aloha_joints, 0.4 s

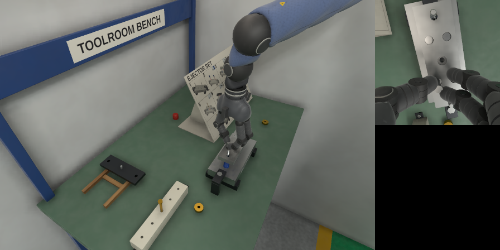R joints 128 40 -128 118 -68 21 -12, 670 -247 138, -2 0 -100, -99 11 2, 7, tips 0 -11 175, 15 22 178, -15 14 176. Torso joints 632. Base. Camera 419 265 655, 50 -59 -63, -77 -64 -1
[2.239, 0.705, -2.228, 2.065, -1.185, 0.361, -0.201, 0.05, 0.000, -0.011, 0.175, 0.015, 0.022, 0.178, -0.015, 0.014, 0.176, 0.632, 0.000, 0.000, 0.000]

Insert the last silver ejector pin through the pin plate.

[2.232, 0.706, -2.228, 2.067, -1.182, 0.353, -0.198, 0.00, 0.000, -0.006, 0.173, 0.015, 0.023, 0.178, -0.015, 0.006, 0.173, 0.632, 0.000, 0.000, 0.000]
